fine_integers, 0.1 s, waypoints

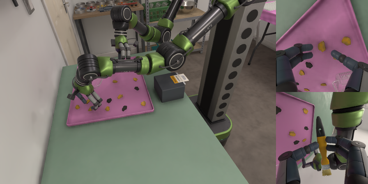R 585 223 1007, 9 87 -48, -23 49 84, 15, tips 0 -16 128, 12 16 130, -12 16 130. L 772 279 865, -1 0 -100, 69 -72 0, 42, tips 0 30 129, 12 -29 130, -12 -29 130. Base. Camera 663 900 1411, -14 -75 -64, -97 25 -7
58491,22336,100668,-2272,25334,14762,1489,0,-1585,12782,1152,1618,13009,-1151,1610,13011,77220,27922,86502,29138,11713,-98,4226,0,3032,12933,1151,-2905,13019,-1152,-2905,13019,0,0,0

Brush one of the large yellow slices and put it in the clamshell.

58549,22349,100657,-2296,25372,14723,8,0,-553,12247,1152,534,12429,-1151,551,12513,77227,27836,85773,29066,11873,-70,3730,0,2632,12933,1152,-2505,13019,-1151,-2505,13019,-17,2,2
